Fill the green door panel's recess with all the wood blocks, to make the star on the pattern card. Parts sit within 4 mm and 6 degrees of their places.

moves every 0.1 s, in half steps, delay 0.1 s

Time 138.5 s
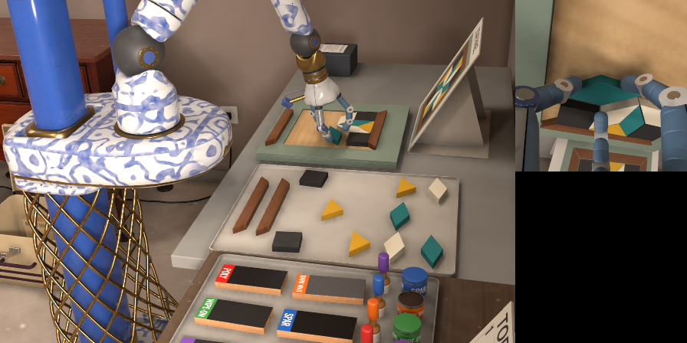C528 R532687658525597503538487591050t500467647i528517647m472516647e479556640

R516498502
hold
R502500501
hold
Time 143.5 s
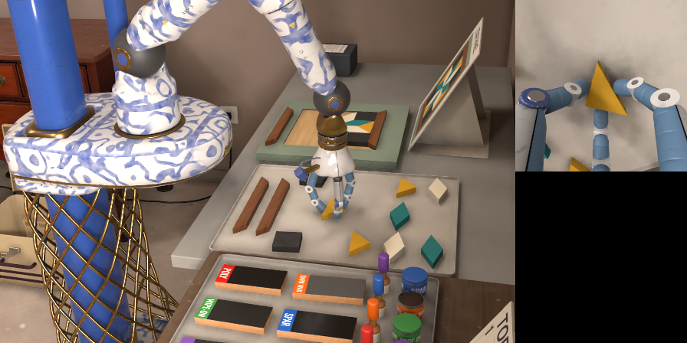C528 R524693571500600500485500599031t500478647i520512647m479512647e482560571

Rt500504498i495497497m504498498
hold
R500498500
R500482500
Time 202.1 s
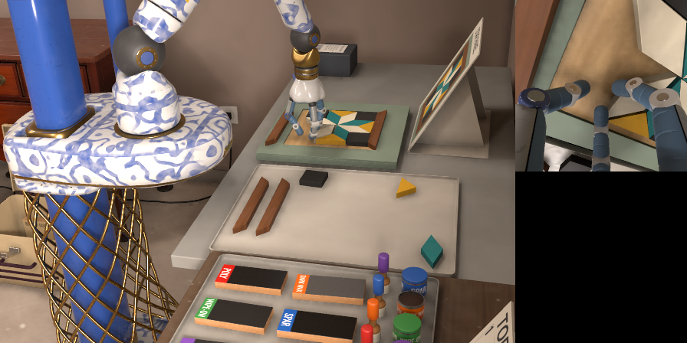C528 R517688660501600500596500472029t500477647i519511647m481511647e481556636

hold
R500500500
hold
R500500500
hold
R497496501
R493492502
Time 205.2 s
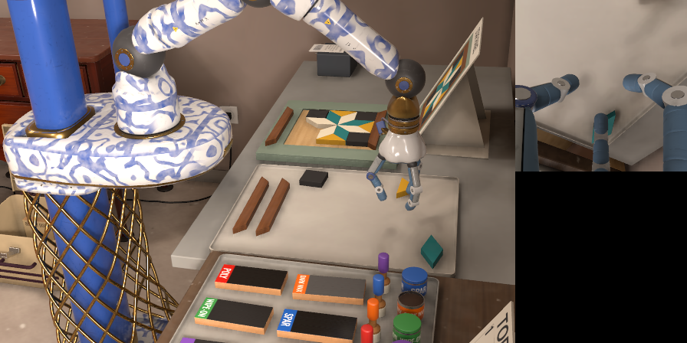C528 R558680553500600501598500480056t500464647i531518647m469518647e492573572

R536530403498498499500
R529524421
R522516446499498497500
R514510467
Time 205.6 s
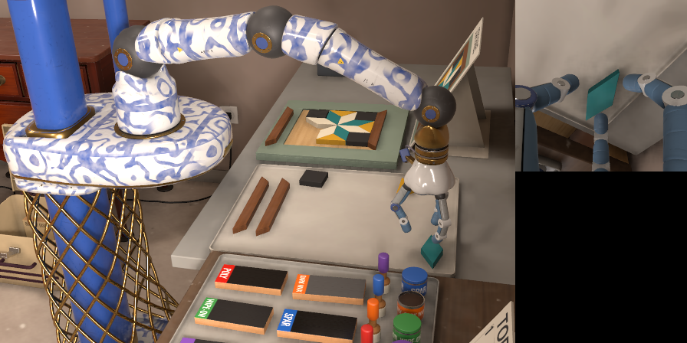C528 R566685532499600501598501481056t500464647i531518647m469518647e496595564

R507504486
hold
R500500500
hold
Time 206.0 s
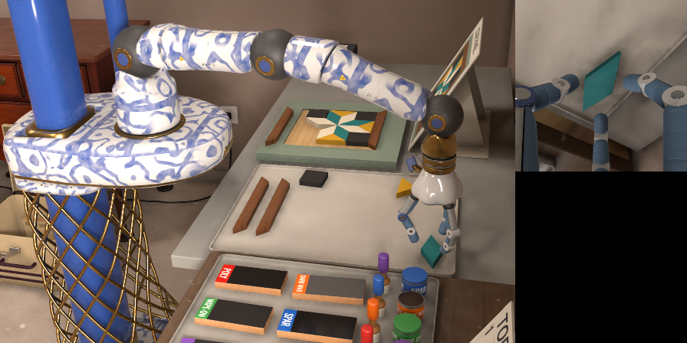C528 R567687528501600500598500482056t500464647i531518647m469518647e497603563

hold
R501510498
R501520498
R501526498
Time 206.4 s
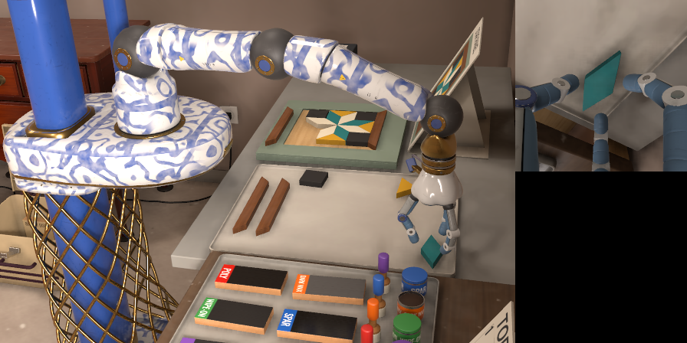C528 R567688528501600500598499482056t500464647i531518647m469518647e497603563

R500522500
R500516500
R500510500t500503500i498499500m503498500
Rt500505500i496497500m505497500
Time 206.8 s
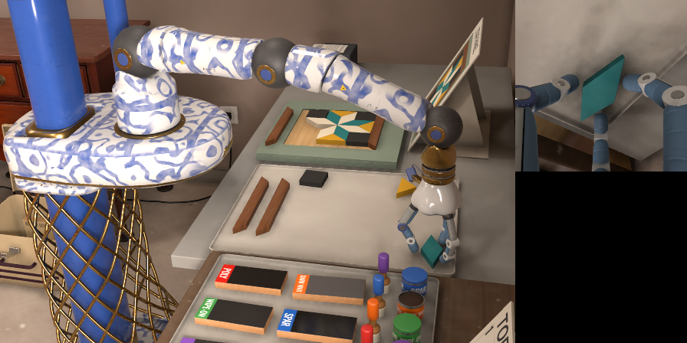C528 R568692527501600500598499482056t500464647i531518647m469518647e497608563

Rt500505500i496497500
Rt500505500i496497500m505497500
Rt500505500i495498500m504498500
Rt500501499i498499499m502499499
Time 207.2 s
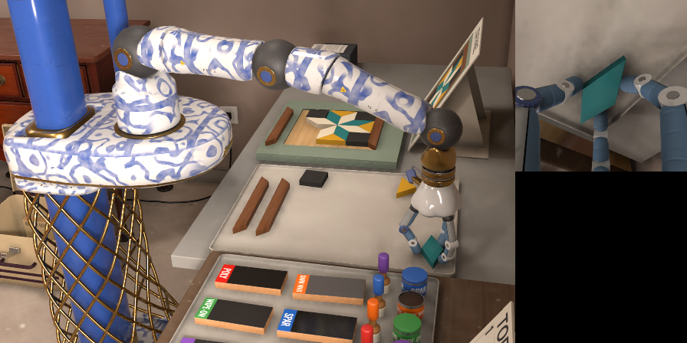C528 R568693527501600500598499482045t500470647i527515647m474515647e497608563

R500496500t500503499i496498498m504497498
R500482500i497497498m504497498
R499466502t500505499i496497499m504497499
R493462512500494500500
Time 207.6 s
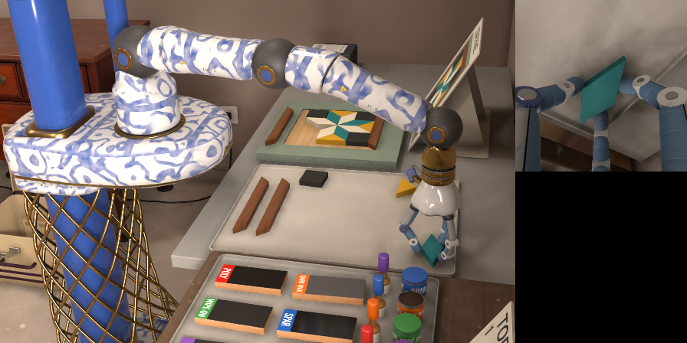C528 R568692527501600500598499482043t500470647i525515646m476514646e497607563

R490464528500488500500
R480464552500478500500
R471464577499468502500
R462470601499458502500i498496499m503497499
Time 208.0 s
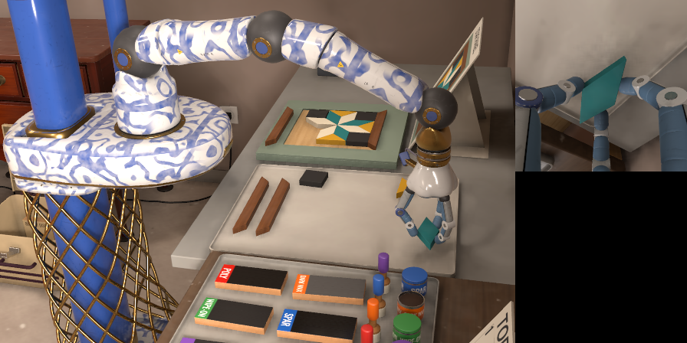C528 R565684533501600500600499491042t500470647i525515646m476514647e495591564

R457478614502454501500
R455488622502450501500
R454496624501450503500
R456500622501450503500
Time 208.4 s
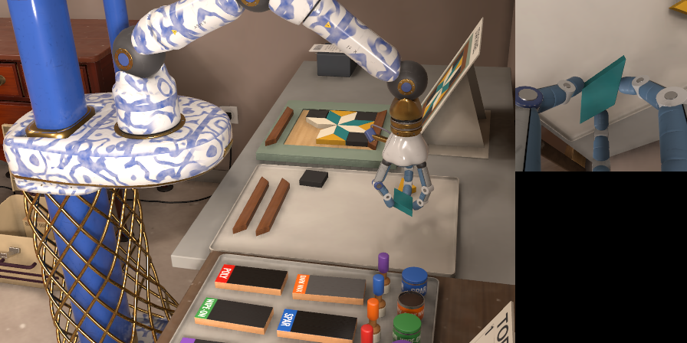C528 R557679556502600500597498523042t500470647i525514646m476514647e490570572

R456500622501448503500
R455500622501450503500e489464536
R457500621501450503500
R458500619501450503500
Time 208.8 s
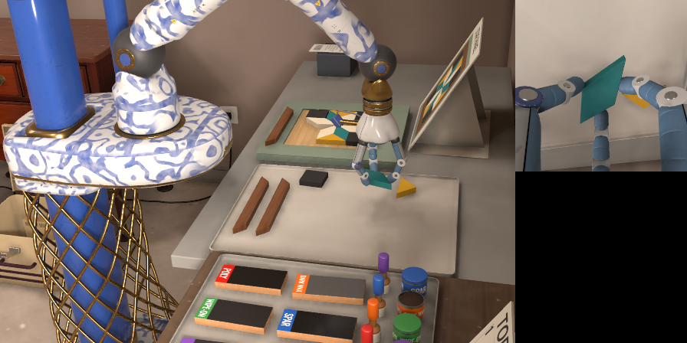C528 R547679582501600500582499558042t500470647i525514646m476514647e487560581

R458500619502450501500
R456500622502450501500
R455500620499450502500
R457500621499450502500
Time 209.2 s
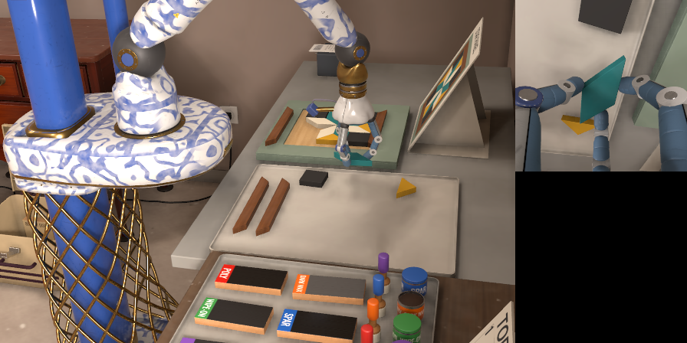C528 R537679608501600500555499583042t500470647i525514646m476514647e486555591

R457500621502450501500m502496499
R457500621502450501500
R457500621502450501500
R456506622500450500500
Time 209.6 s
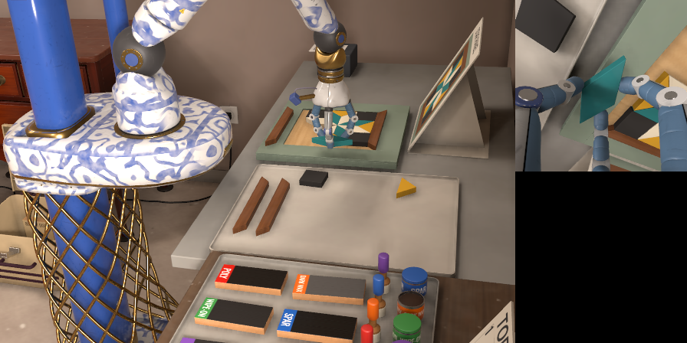C528 R527679633500600500521500598042t500470647i525514646m476514647e486553603

R456512618500450500500
R462518601502458501500
R469520584502466501500
R480514559500476500500
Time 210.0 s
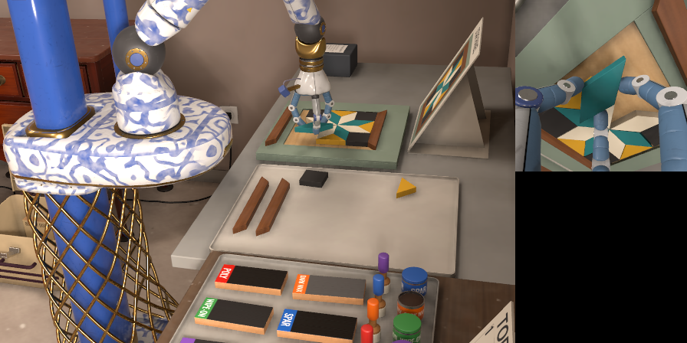C528 R518682657500600500486500599042t500470647i525514646m476514647e488555616

R487508536500486500500
R494504515502494501500
hold
hold
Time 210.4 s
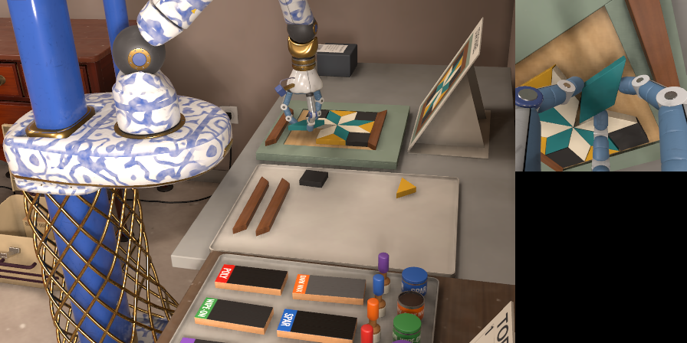C528 R514684666500600500474500596042t500470647i525514646m476514647e489558621

hold
R502508501497496501500
R502518501496494500500
R502522501
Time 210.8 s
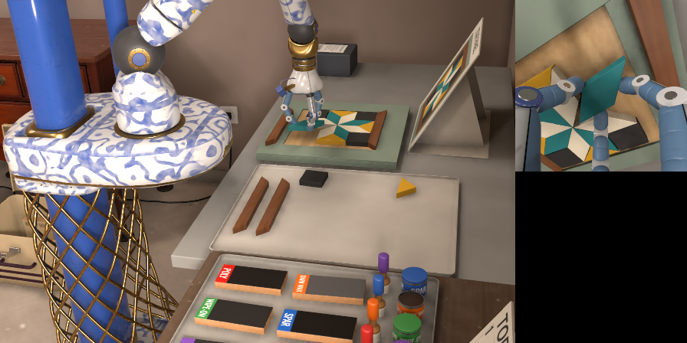C528 R515685666499600500473500596042t500470647i525514646m476514647e489559621

R500520500
R500514500
R500508500t500504499i499498500m502498500
Rt500501500i499499500m501499500
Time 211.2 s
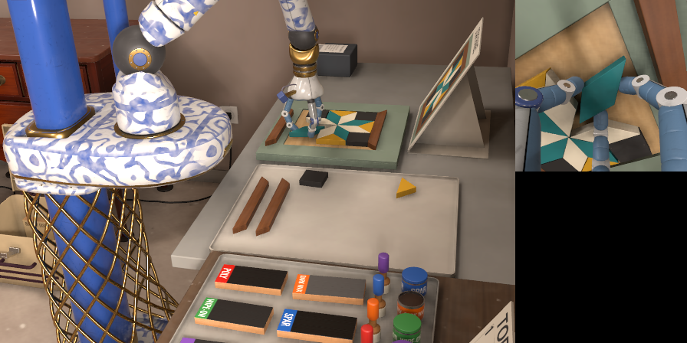C528 R515689666499600499471501596042t500470647i525514646m476514647e491561623

Rt500499500i501500500m499500500
Rt500499500i501501500m499501500
Rt500498500i502501500m498501500
Rt500498500i502501500m498501500
hold
Rm497501500
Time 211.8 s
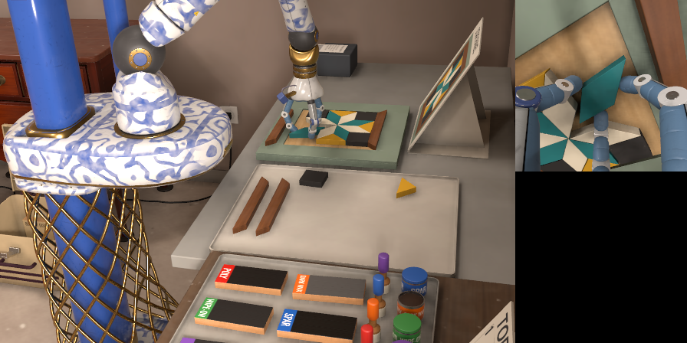C528 R515689666500600499471501596048t500467647i528516647m474515647e491562624

R501498498
R501488498t500501500
R496478499500494500500t500504500i497499500m504498500
R479480494500470500500t500510500i492496500m508496500
R460488487502442501500t500503499i497499499m503499499
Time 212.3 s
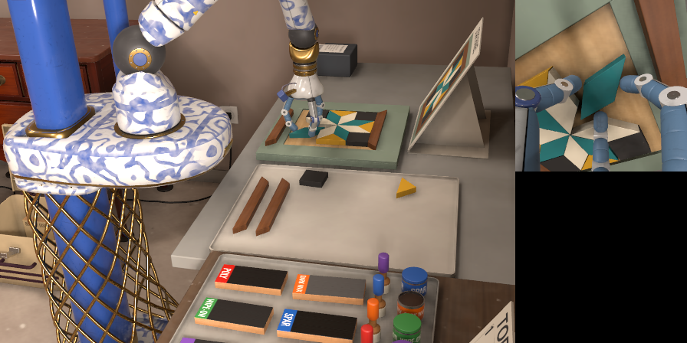C528 R515687666500600499470501595048t500468647i528516647m472516647e490560623

R453494483502434501500t500505498i495497498m506497498
R457500484502440501500t500505500i497498500m504498500
R475508493502464501500t500504501
R494514498t500503501i498498501m502499501
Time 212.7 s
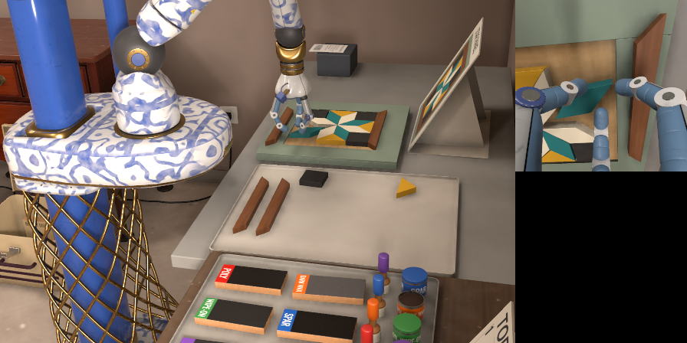C528 R506685663500600500433500574034t500475646i521513646m479512646e488556619

R504514500t500502499i498499499m503498499
R507508503t500504498i496497498m505497498
R510502508500504500500t500501500i499499500m501500500
R513500516500508500500t500499501
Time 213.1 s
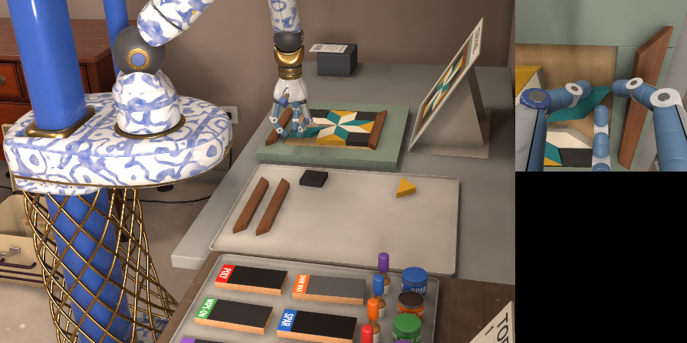C528 R506688663500600501429500570026t500479646i519511646m482510646e490558619

R517500517500512500500t500501500i499500500m502499500
R517500517500512500500t500502499i497499499m503498499
R516500514500512500500i498499499m502499499
R517500513500510500500t500501500m501499500
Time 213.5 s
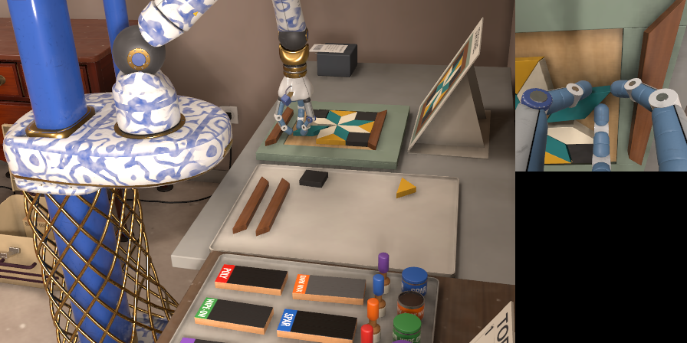C528 R509688666500600500434500575024t500480646i518510646m484510646e491560620

R518500509500510500500i501500500
R519498507500508500500m499500500
R512500502500506500500i501501501
R506500502
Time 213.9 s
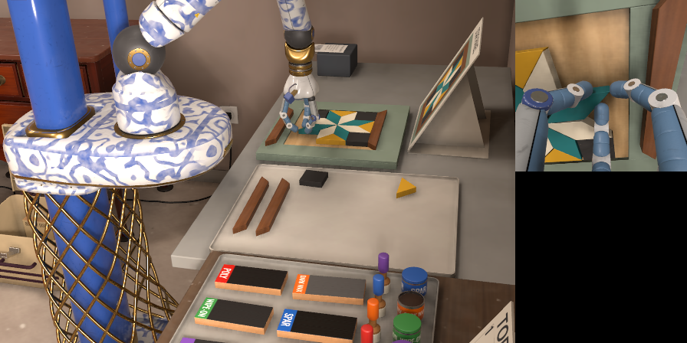C528 R513688669499600500439500580023t500481646i517510645m484510646e492562621

R502500501
Rt500499500m498500500
hold
hold
R496494499t500499500
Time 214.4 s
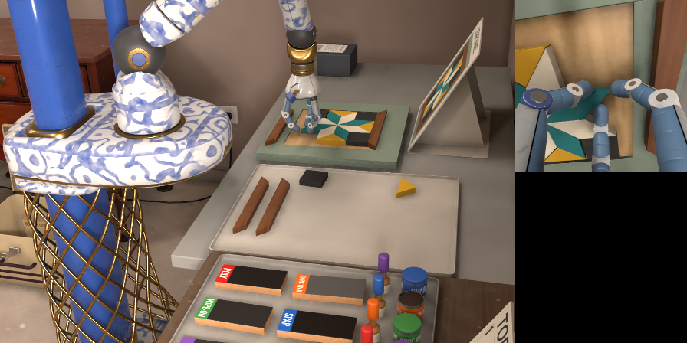C528 R514688669499600500441500580025t500480646i518511646m483510646e492562621

R494490500
R494484500m499501501
R496478499t500496501i503502501m497502501e493488489
R497472501501508498500t500491500i508504500m492505500e489484489
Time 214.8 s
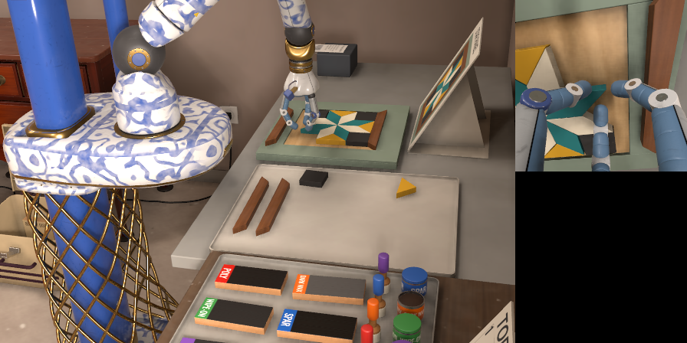C528 R512686669500600500441499580026t500479646i518511646m482510646e491561621

R492470504501518498500t500491500i508504500m492505500
R486474508500536500500i506503500
R479480509499550502500
R475488514500564500500
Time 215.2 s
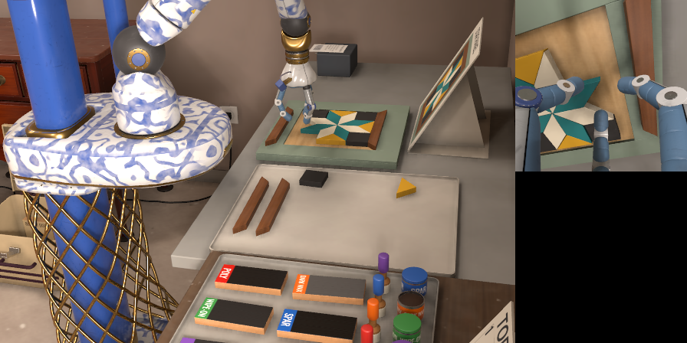C528 R510680670500600500457500590044t500470646i526515647m474515646e488556620

R470496517500576500500
R468500516500582500500
R468500516502582501500
R468498516502580501500
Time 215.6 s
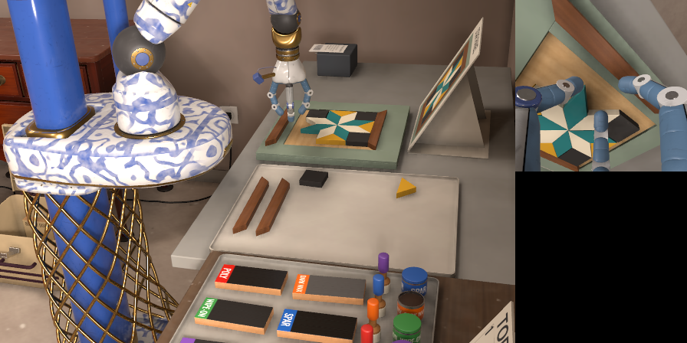C528 R504679673500600500511500599045t500469646i526515647m473515647e482552627

R468500516500578500500
R471508515500570500500
R477516511500558500500
R485514507500540500500
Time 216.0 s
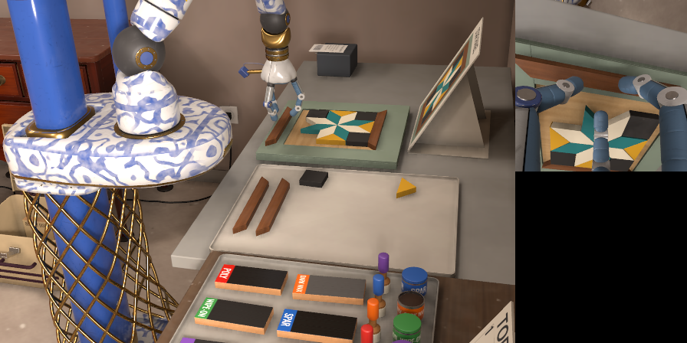C528 R498680676500600500561499580045t500469646i526515647m473515647e476550635

R492510505500524500500
hold
hold
R500498500500500500500
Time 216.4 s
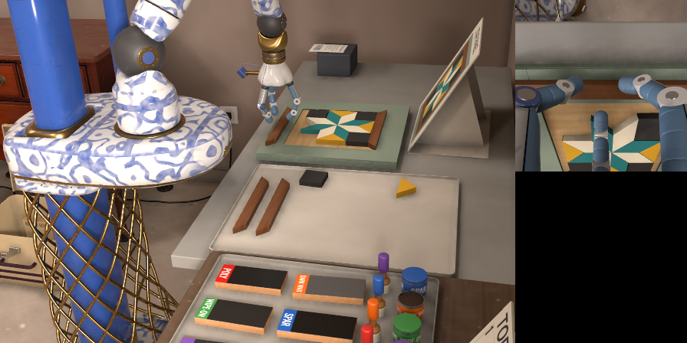C528 R496682677500600500572500569045t500469646i526515647m473515647e474551639

hold
R498502499
R499510497
R501520498
R500524500
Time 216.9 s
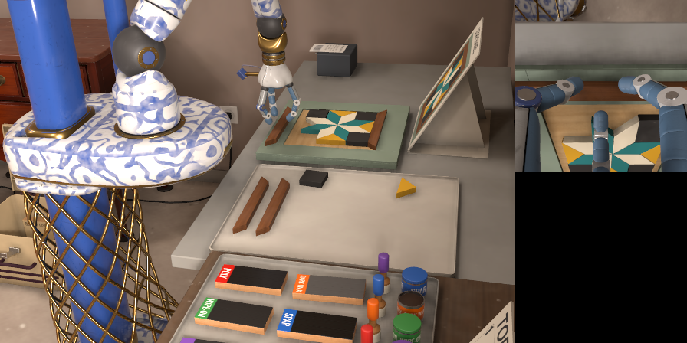C528 R496683677500600500572500569045t500469646i526515647m473515647e474551639

R500522500
R500516500
R500510500t500502500i498499500m502499500
Rt500505500i496498500m504498500
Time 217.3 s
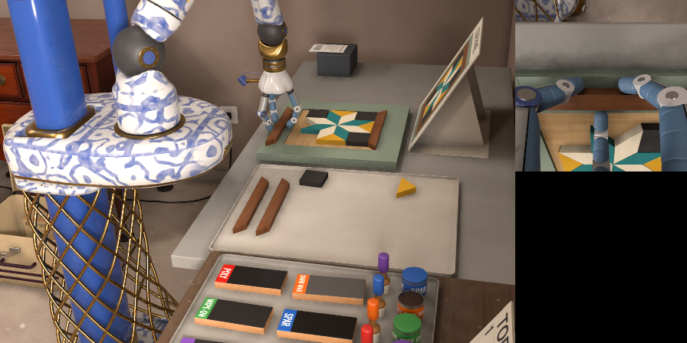C528 R496688677500600500572500569045t500470646i526515647m473515647e476554641

Ri496498500
Rt500505500i496498500m504498500
Rt500505500i496497500m504498500
Ri496498500m504497500
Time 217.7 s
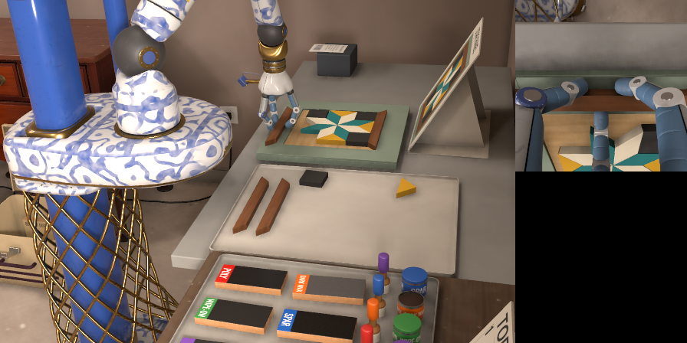C528 R496688677500600500572500569035t500475646i522513647m477513647e476554642

Rt500501499i498499499m502499499
Rt500503498i495498497m506496497
R500496500
R500482500t500504499i496498499m506496498
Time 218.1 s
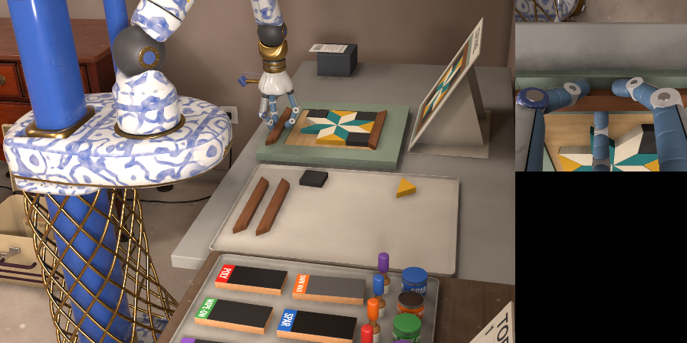C528 R496688677500600500572500569030t500478646i519510645m479513646e476554642

R502466501502502501500i497500500m506496498
R509462505502510501500
R522466510500520500500i496500499
R543476522500538500500
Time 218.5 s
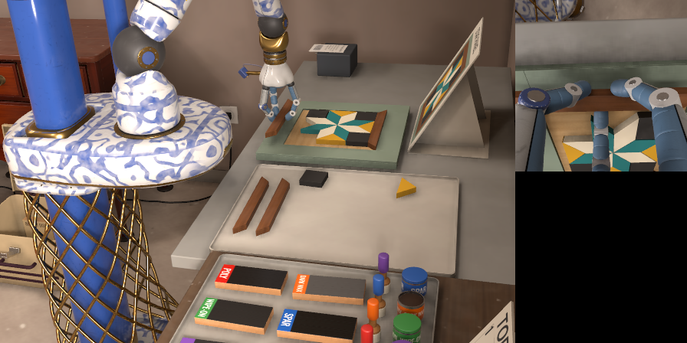C528 R498682678500600501576499566029t500479646i519510646m479512646e475551639

R561486531500556500500
R576494541500572500500
R588498550500580500500
R594498552500586500500i496501499
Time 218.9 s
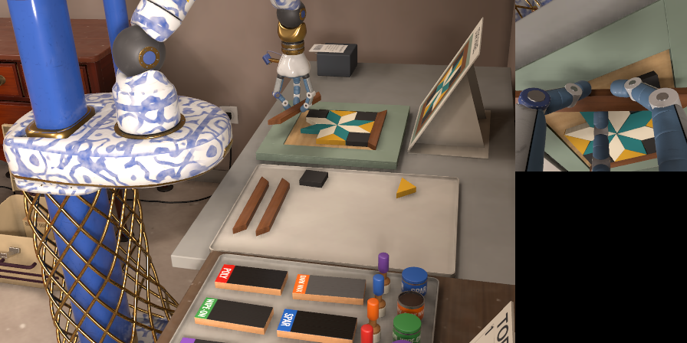C528 R511679685500600500596500527029t500479646i519510646m478512647e476554641

R594500550501588498500
R593506550501588496500
R594512550501586498500
R582518543501574498500
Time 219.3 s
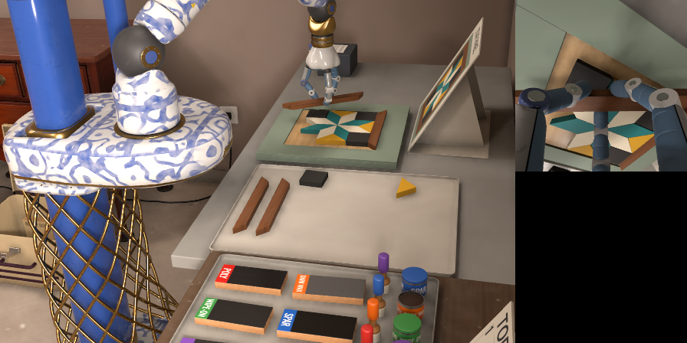C528 R531680696500600500593500463029t500479646i518510646m478512647e481567651

R566520535501562496500
R545516523501542496500
R527510514501524498500
R512504507501512498500
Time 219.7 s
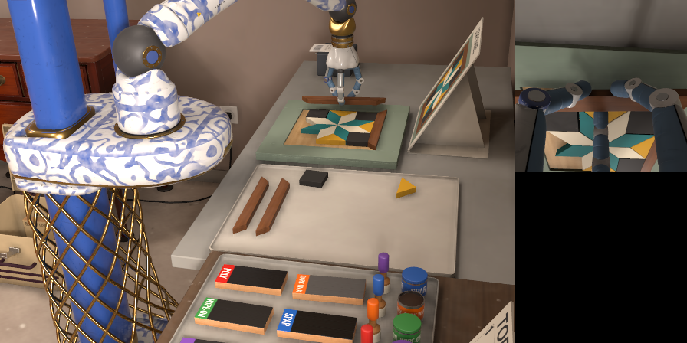C528 R543683703500600500572500430029t500479646i518510646m478512647e486583657

Rt500501499i497502499
hold
hold
R500508500t500502500i497498499m506497498
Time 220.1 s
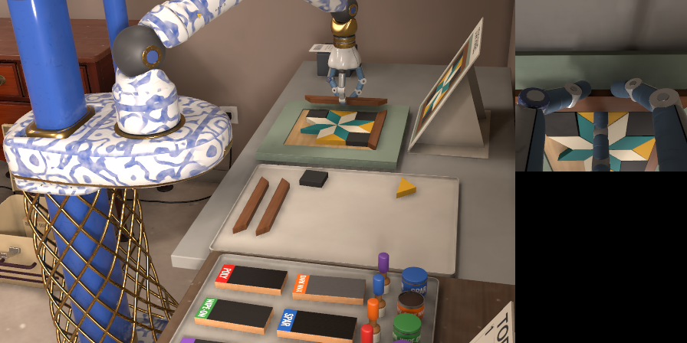C528 R544684704500600500569500428029t500479645i518511646m478512647e486585658

R500514500
R500518500
R500516500i496500499
R500512500m506496498
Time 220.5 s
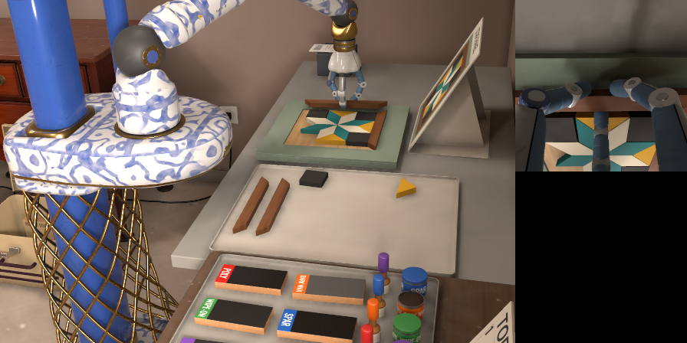C528 R544687704500600500569500428029t500479646i518509645m478513647e487587658

R500506500i497501499m505497498
Rt500501500i499500500m502499500
Rt500499500i501500500m499500500
Rt500498500i502501500m499501500
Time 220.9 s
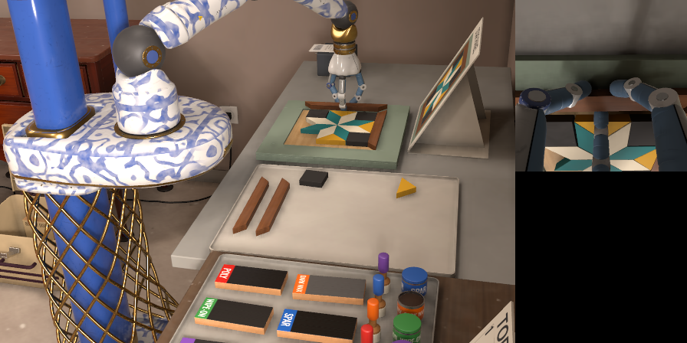C528 R544688704500600500569500428029t500479646i518509646m478513647e487588659

Rt500497500i502501500m499501500
Rt500497500i503502500m498501500
hold
Rt500497500i502502500
Rt500497500i503503500
